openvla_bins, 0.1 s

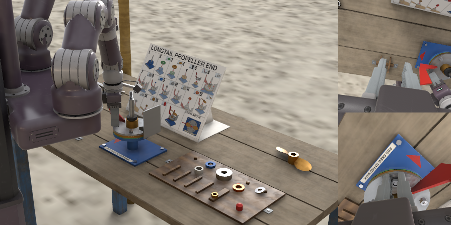R -194 32 1925, 0 90 43, -12 -42 90, 14. L -242 -250 2059, 0 91 42, 71 30 -64, 30. Base. Camera 945, 0 -91 -42

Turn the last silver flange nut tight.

129 128 129 128 169 148 0 128 128 128 128 128 128 82 128 128 128
